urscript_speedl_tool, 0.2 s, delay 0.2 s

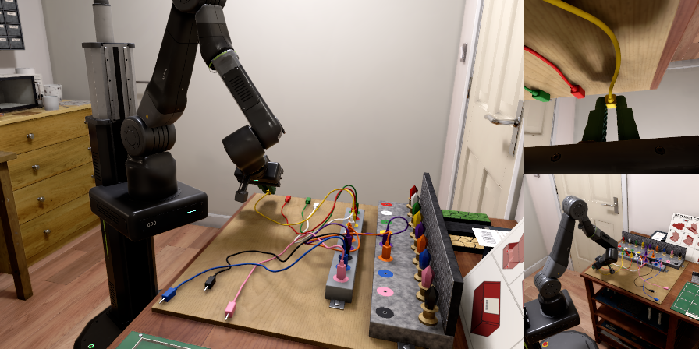R 19 361 1022, 28 68 68, -93 2 36, 11. Camera 407, 0 30 95, 100 0 0

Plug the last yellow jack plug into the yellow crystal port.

speedl(in_tool([0.009, -0.135, -0.162, -0.05, 0.64, -0.36]), a=5)
rq_move(255)
